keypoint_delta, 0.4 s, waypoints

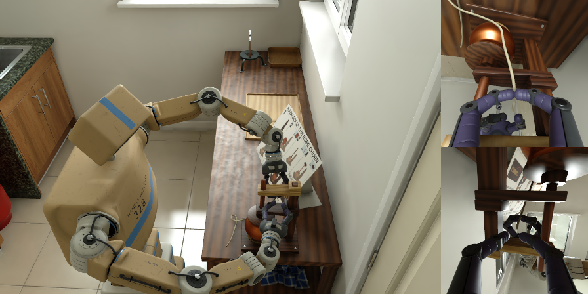R 181 1031 865, 27 9 96, -96 0 27, 16, tips 0 -17 146, 0 16 147. L 184 1060 926, 8 85 -52, 99 0 15, 0, tips 0 8 130, 0 -7 131. Base. Camera 1273, -2 65 76, 100 3 0

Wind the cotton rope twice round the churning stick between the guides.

R507512532492500503506500499t500502499i500497499 L501500500499501499499501500t500494496i500509495 B500500500
